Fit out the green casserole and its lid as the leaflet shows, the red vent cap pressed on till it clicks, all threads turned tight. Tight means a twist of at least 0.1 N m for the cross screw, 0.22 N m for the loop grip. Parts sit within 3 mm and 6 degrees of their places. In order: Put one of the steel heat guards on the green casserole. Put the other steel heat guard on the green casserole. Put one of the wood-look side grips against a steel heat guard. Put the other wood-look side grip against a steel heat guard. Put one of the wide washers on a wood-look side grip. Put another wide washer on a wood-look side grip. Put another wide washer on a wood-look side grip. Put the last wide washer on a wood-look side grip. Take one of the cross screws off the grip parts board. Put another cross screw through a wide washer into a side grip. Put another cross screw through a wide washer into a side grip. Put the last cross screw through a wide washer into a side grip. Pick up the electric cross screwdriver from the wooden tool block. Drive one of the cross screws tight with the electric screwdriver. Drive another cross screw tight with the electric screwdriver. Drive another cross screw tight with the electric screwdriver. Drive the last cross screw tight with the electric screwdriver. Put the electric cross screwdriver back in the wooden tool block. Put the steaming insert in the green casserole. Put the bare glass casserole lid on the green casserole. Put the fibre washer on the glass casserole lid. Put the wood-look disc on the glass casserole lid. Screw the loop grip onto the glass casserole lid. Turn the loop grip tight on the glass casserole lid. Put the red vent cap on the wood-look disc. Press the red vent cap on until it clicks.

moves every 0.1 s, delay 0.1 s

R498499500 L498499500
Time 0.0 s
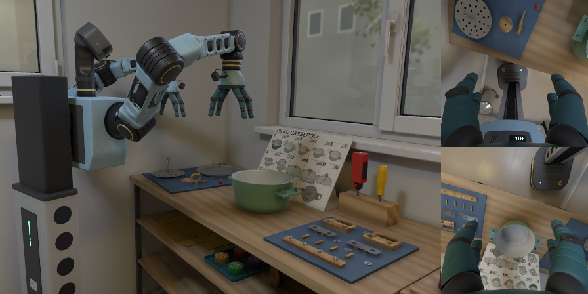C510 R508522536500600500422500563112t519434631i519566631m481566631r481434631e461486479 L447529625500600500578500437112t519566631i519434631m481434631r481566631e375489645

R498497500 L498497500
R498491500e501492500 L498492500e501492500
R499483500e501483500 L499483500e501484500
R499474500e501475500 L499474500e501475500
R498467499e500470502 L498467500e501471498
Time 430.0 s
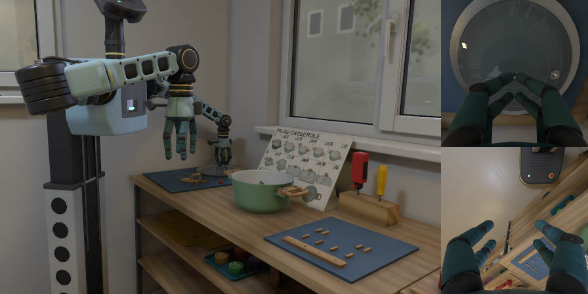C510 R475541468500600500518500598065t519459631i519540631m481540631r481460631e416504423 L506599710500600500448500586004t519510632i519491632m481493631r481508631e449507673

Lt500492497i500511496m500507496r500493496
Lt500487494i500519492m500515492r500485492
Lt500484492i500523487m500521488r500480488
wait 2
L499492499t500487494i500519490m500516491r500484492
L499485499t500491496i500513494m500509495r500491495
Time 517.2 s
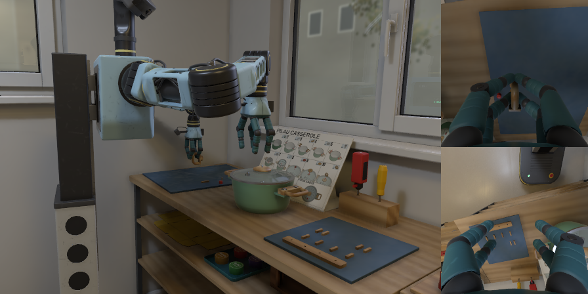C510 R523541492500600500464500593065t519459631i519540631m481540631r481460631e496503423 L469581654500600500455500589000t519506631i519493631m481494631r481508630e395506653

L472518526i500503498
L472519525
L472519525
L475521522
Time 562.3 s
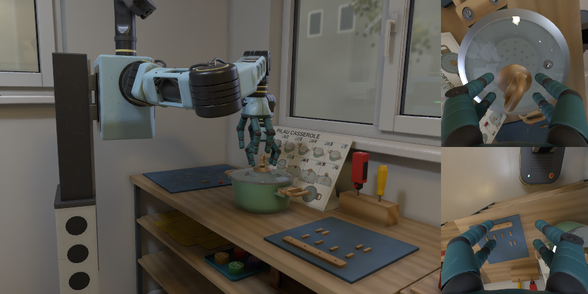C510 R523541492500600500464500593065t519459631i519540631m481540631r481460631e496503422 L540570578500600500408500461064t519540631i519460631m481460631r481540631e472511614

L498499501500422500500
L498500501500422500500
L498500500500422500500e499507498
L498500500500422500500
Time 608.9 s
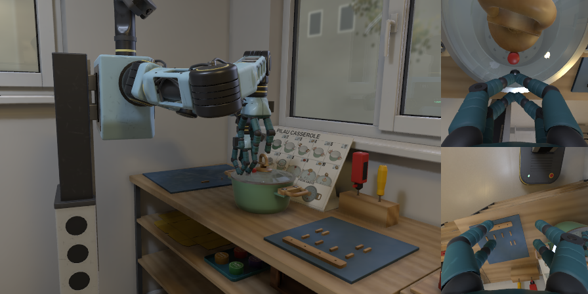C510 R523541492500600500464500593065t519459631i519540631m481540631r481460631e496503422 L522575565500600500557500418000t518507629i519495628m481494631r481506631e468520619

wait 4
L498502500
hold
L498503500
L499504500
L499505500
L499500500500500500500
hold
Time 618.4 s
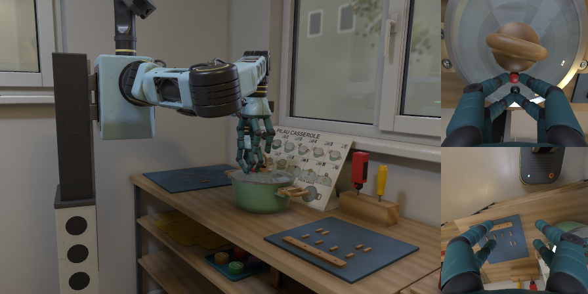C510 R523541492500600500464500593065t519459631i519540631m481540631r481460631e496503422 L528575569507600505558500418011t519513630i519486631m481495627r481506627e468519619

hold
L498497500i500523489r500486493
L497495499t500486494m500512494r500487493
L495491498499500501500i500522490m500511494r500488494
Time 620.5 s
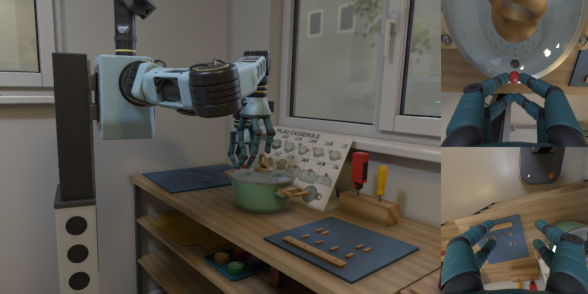C510 R523541492500600500464500593065t519459631i519540631m481540631r481460631e496503422 L520570563500600500558500418011t519513630i519486631m481494628r481506628e468519620

Lt500489496i500519492m500509496r500491496
L501501502t500488495m500509495r500490495
L505502505i500519491
L508504507i500519492
L507505507
L505505505
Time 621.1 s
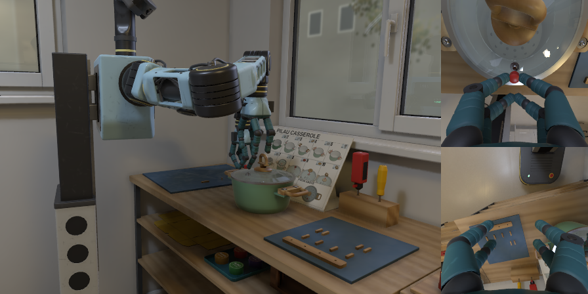C510 R523541492500600500464500593065t519459631i519540631m481540631r481460631e496503422 L522571564500600500558500418011t519513630i519486631m481494627r481506628e468519619

hold
hold
hold
hold
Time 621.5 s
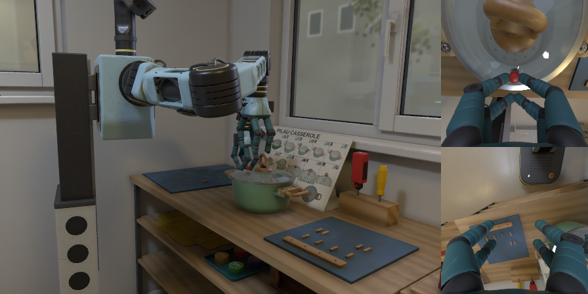C510 R523541492500600500464500593065t519459631i519540631m481540631r481460631e496503422 L523572565500600500558500418011t519513630i519486631m481494627r481506628e468519619

L498501500
L498502500
hold
L499502500
L499502500
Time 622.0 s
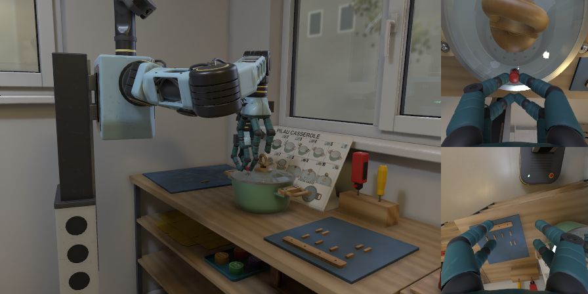C510 R523541492500600500464500593065t519459631i519540631m481540631r481460631e496503422 L523573565500600500558500418011t519513630i519486631m481494627r481506628e468519619

hold
L498502500
hold
L499502501
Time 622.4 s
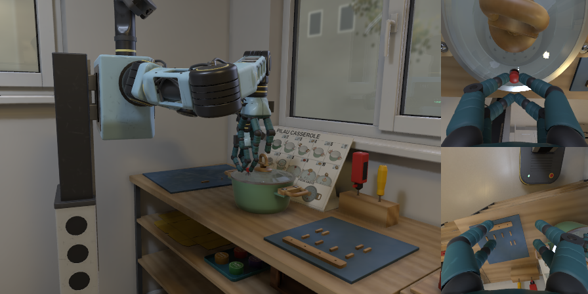C510 R523541492500600500464500593065t519459631i519540631m481540631r481460631e496503422 L523573565500600500558500418011t519513630i519486631m481494627r481506628e468519619

L499503501
L499504501
L498504500
L498503500
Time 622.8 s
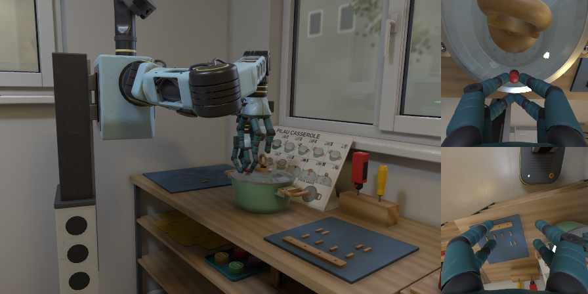C510 R523541492500600500464500593065t519459631i519540631m481540631r481460631e496503422 L523575565500600500558500418011t519513630i519486631m481494627r481506628e468520619

L499502500
L499501501
hold
hold
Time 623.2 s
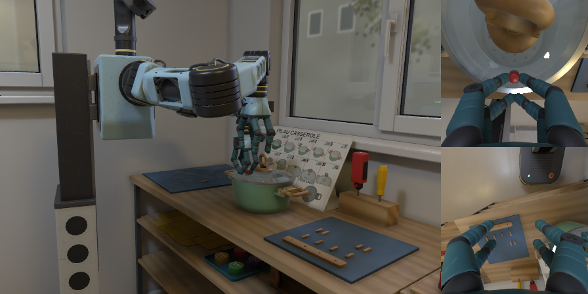C510 R523541491500600500464500593065t519459631i519540631m481540631r481460631e496503422 L523575565500600500558500418011t519513630i519486631m481494627r481506628e468520619

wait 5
Lt500493497i500512495m500505497r500494497
Lt500499500i500502500m500501500r500499500
Lt500502500i500498500m500498500r500502500
Lt500504500i500496500m500497500r500504500
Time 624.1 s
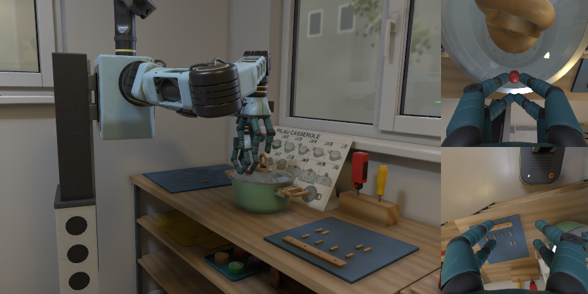C510 R523541492500600500464500593065t519459631i519540631m481540631r481460631e496503422 L523575565500600500558500418014t519514631i519485631m481493628r481507628e468520619

Lt500504500i500496500m500496500r500504500
hold
Lm500494501r500506501
Lm500493502r500507502
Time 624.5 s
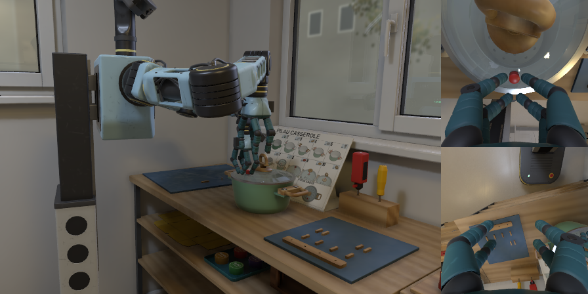C510 R523541492500600500464500593065t519459631i519540631m481540631r481460631e496503422 L523575565500600500558500418021t519518631i519481631m481489628r481511628e468520619

Lt500501501m500493503r500507503
L498496500m500494502r500506502
L498492500
L498488500m500497501
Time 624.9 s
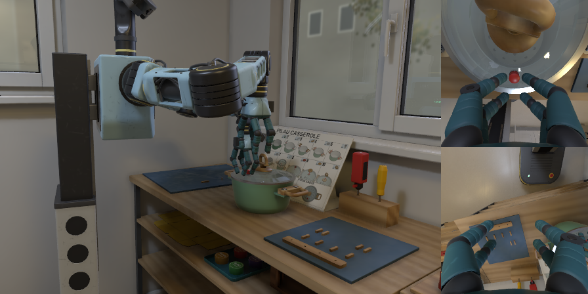C510 R523541492500600500464500593065t519459631i519540631m481540631r481460631e496503422 L523575565500600500558500418022t519519631i519481631m481482630r481518631e468520619

L498487501t500494500i500505500m500503501r500496501
L499490501r500496500
Lt500494500i500505500m500504500r500495500
Lt500494500i500505500m500505500r500494500
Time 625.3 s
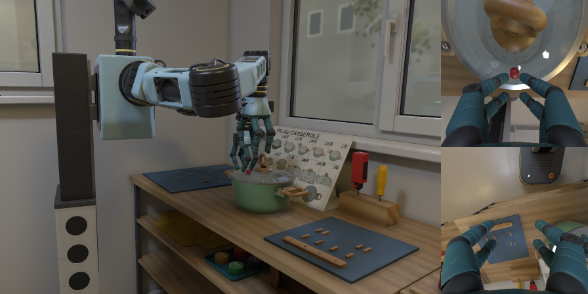C510 R523541492500600500464500593065t519459631i519540631m481540631r481460631e496503422 L522571565500600500558500418013t519514631i519485631m481484631r481515631e468519619

Lt500494500i500505500m500505500
L498502500t500494500i500505500m500505500r500495500
L498503500t500494500i500505500m500505500r500495500
L498505500i500505500m500505500r500495500
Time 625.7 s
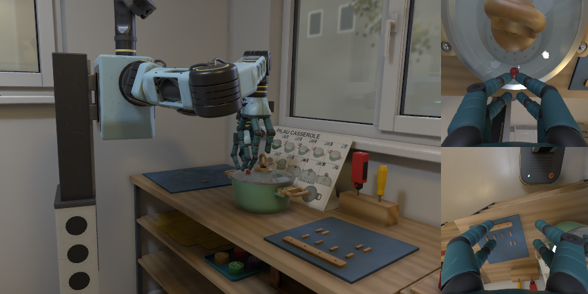C510 R523541492500600500464500593065t519459631i519540631m481540631r481460631e496503422 L522572565500600500558500418001t519507632i519490631m481490631r481510631e468519619

L499504501i500505500m500505500r500495500
L499504501i500503500m500503500r500498500
L499505501t500494497i500507496m500506497r500494497
Lt500493497i500509496m500507496r500492496
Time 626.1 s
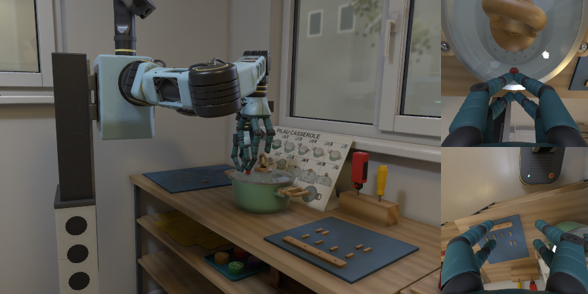C510 R523541491500600500464500593065t519459631i519540631m481540631r481460631e496503422 L522572565501600500557500418000t519506632i519492632m481493631r481507631e468519619

Lr500493496
Li500509496
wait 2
L498494502t500495498i500507497m500505498r500495498
L498482502t500506500i500497499m500495500r500505500
L499461502t500519500i500483500m500482501r500519501
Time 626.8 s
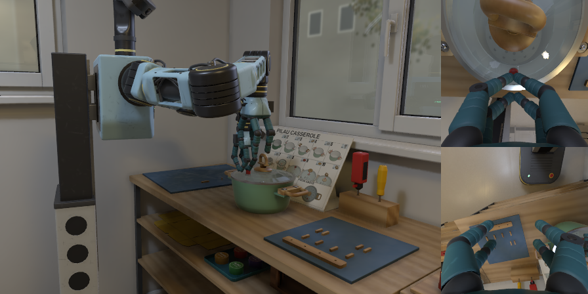C510 R523541491500600500464500593065t519459631i519540631m481540631r481460631e496503423 L522572565500600500557500418000t519504631i519492631m481493630r481506630e468518619

L499444501t500524500i500477500m500476501r500525501
L498441500t500521500
L498449499
L498467500
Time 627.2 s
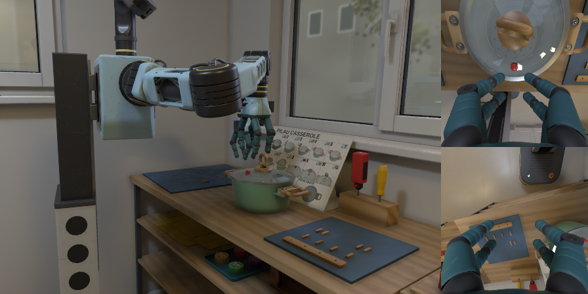C510 R523541492500600500464500593065t519459631i519540631m481540631r481460631e496503422 L523556565501600500558499418040t519528631i519472631m481472632r481528632e470511620

L499483500
hold
hold
L498499501
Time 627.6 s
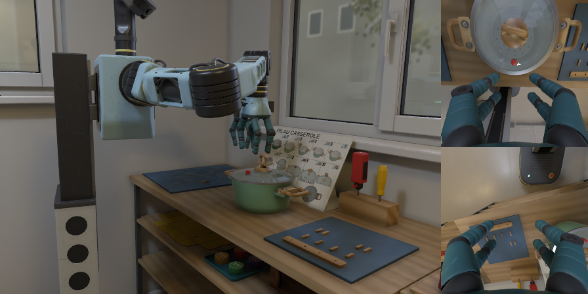C510 R523541492500600500464500593065t519459631i519540631m481540631r481460631e496503422 L523550565500600500558500418046t519531631i519469631m481469631r481531631e470509619

hold
hold
hold
hold
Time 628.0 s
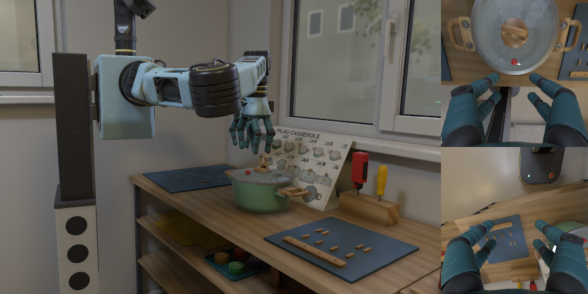C510 R523541492500600500464500593065t519459631i519540631m481540631r481460631e496503422 L522550565500600500558500418046t519531631i519469631m481469631r481531631e470509619

hold
hold
hold
hold
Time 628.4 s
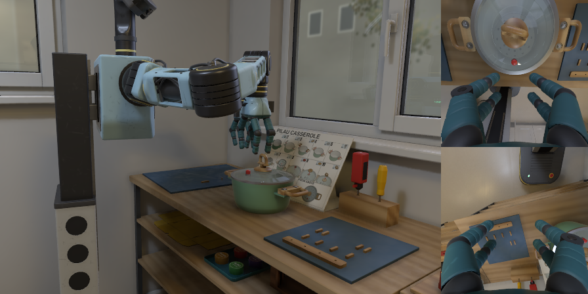C510 R523541492500600500464500593065t519459631i519540631m481540631r481460631e496503422 L522550565500600500558500418046t519531631i519469631m481469631r481531631e470509619

done
